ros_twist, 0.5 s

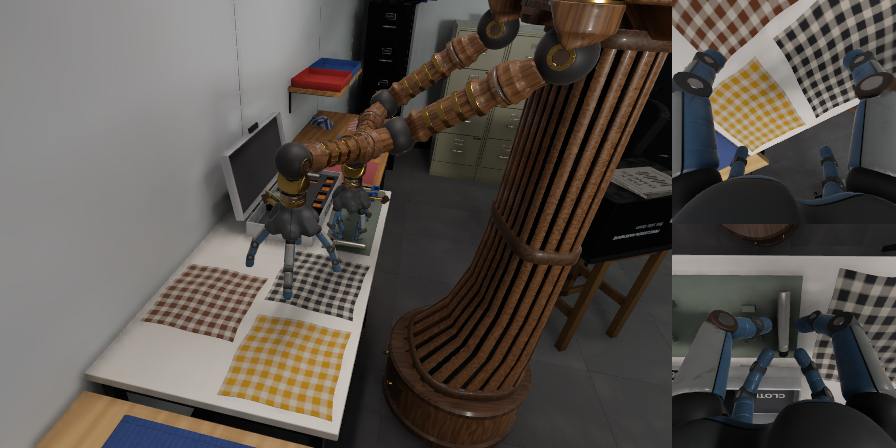R 521 48 885, 0 0 -100, 82 57 -1, 54, tips 0 -37 178, 37 0 179, 0 36 179, -37 0 179. L 670 388 999, 0 0 -100, 0 -100 0, 195, tips 0 110 179, 110 0 179, 0 -110 179, -110 0 179. Base. Camera 577 1213 1640, -1 -85 -53, -100 -3 6

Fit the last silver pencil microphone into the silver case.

right_twist: {linear: {x: 0.001, y: -0.001, z: -0.019}, angular: {x: 0.00, y: 0.00, z: 0.00}}
right_gripper: {position: 0.054}
right_thumb: {thumb_x: 0.000, thumb_y: 0.000, thumb_z: 0.000}
right_index: {index_x: 0.000, index_y: 0.000, index_z: 0.000}
right_middle: {middle_x: 0.000, middle_y: 0.000, middle_z: 0.000}
right_ring: {ring_x: 0.000, ring_y: 0.000, ring_z: 0.000}
left_twist: {linear: {x: 0.000, y: -0.002, z: 0.001}, angular: {x: 0.00, y: 0.00, z: 0.00}}
left_gripper: {position: 0.195}
left_thumb: {thumb_x: 0.000, thumb_y: 0.000, thumb_z: 0.000}
left_index: {index_x: 0.000, index_y: 0.000, index_z: 0.000}
left_middle: {middle_x: 0.000, middle_y: 0.000, middle_z: 0.000}
left_ring: {ring_x: 0.000, ring_y: 0.000, ring_z: 0.000}
cmd_vel: {linear: {x: 0.000, y: 0.000}, angular: {z: 0.000}}
